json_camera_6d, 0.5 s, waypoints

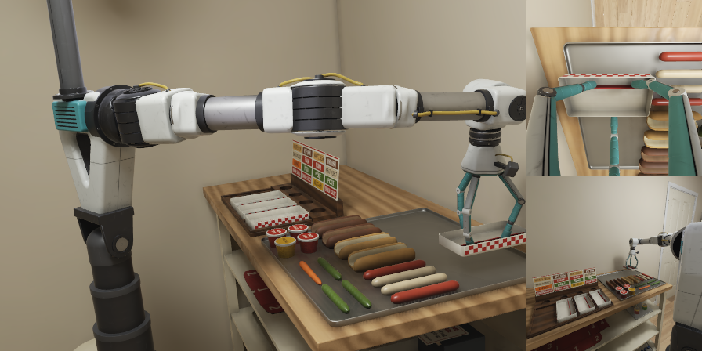R 461 128 1140, 8 95 30, -97 0 26, 82, tips 0 -46 199, 40 22 199, -44 26 200. Base. Camera 504, -10 -97 -23
{"arm": {"position": [0.461, 0.128, 1.140], "rotation": [-0.247, 0.309, -0.918, -0.966, -0.002, 0.259], "gripper": 0.082, "thumb": [0.000, -0.046, 0.199], "index": [0.040, 0.022, 0.199], "middle": [-0.044, 0.026, 0.200]}, "base": [0.000, 0.000, 0.000]}

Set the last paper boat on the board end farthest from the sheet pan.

{"arm": {"position": [0.418, 0.105, 1.169], "rotation": [-0.248, 0.307, -0.919, -0.965, 0.003, 0.261], "gripper": 0.080, "thumb": [0.000, -0.047, 0.199], "index": [0.039, 0.023, 0.199], "middle": [-0.041, 0.024, 0.200]}, "base": [0.000, 0.001, 0.000]}
